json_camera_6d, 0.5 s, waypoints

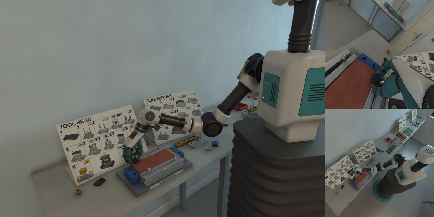R -140 247 1031, 4 94 33, -77 24 -59, 36, tips 15 21 124, 24 72 126, 6 72 125, -10 40 65, -21 39 57. Base. Camera 664, -4 -94 -35
{"arm": {"position": [-0.140, 0.247, 1.031], "rotation": [0.632, 0.236, -0.738, -0.774, 0.237, -0.587], "gripper": 0.036, "thumb": [0.015, 0.021, 0.124], "index": [0.024, 0.072, 0.126], "middle": [0.006, 0.072, 0.125], "ring": [-0.010, 0.040, 0.065], "little": [-0.021, 0.039, 0.057]}, "base": [0.000, 0.000, 0.000]}

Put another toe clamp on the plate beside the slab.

{"arm": {"position": [-0.145, 0.207, 1.021], "rotation": [0.574, 0.260, -0.777, -0.819, 0.218, -0.531], "gripper": 0.039, "thumb": [0.015, 0.019, 0.124], "index": [0.024, 0.074, 0.126], "middle": [0.006, 0.074, 0.125], "ring": [-0.010, 0.040, 0.065], "little": [-0.021, 0.039, 0.059]}, "base": [0.000, 0.000, 0.000]}
